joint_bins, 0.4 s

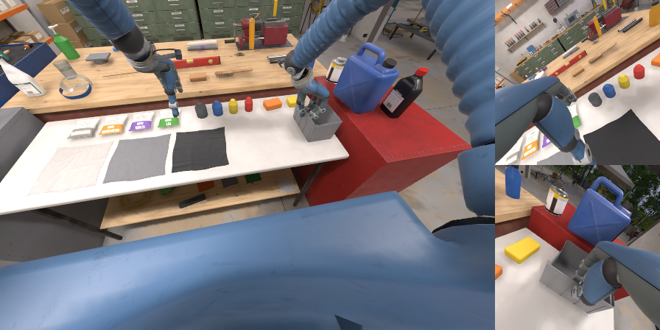R joints 118 11 11 79 111 57 -51, 768 -462 914, 0 0 -100, 8 -100 0, 0, tips 27 61 197, 37 85 199, 7 84 199, -22 83 193. L joints 135 -14 -3 92 39 -7 -26, 815 171 1041, 0 0 -100, -100 0 0, 154, tips 26 17 196, 37 -167 198, 7 -168 200, -22 -169 194. Torso joints 320. Camera 95 -16 1474, 57 -11 -81, -19 -98 0

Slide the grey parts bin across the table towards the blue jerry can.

128 128 128 128 128 128 128 9 128 115 132 128 137 131 128 135 130 128 132 128 128 128 128 128 128 128 128 255 128 128 128 128 128 128 128 128 128 128 128 128 128
